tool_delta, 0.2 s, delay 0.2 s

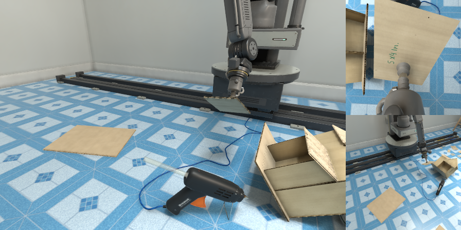R 181 215 576, -26 81 -53, -95 -12 29, 0. Base. Camera 415, 0 39 92, 100 0 0

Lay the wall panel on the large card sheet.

R500500500500500500500 B500475500
